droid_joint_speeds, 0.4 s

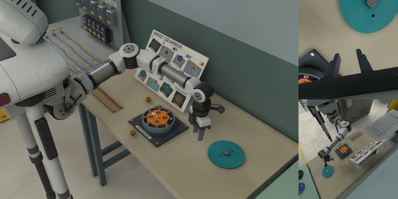R joints -4 105 99 87 74 82 -59, 677 -360 79, -1 0 -100, -38 -93 0, 40. Torso joints 625. Base. Camera -62 -958 998, 49 62 -62, 78 -63 -2

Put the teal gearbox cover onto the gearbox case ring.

[0.57, -0.14, 0.14, -0.92, -0.01, 0.07, -0.34, 0.63, 0.000, 0.000, 0.000, 0.000]
